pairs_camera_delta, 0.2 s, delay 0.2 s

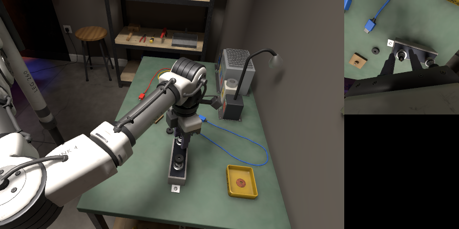R 27 73 614, -4 72 69, 40 65 -65, 38. Base. Camera 1408, 4 -72 -69

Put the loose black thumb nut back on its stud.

position x=+1 y=-10 z=-9 rotation rx=-0.1 ry=-0.1 rz=+0.0 | base forward=+0 left=+0 turn_left=+0.0
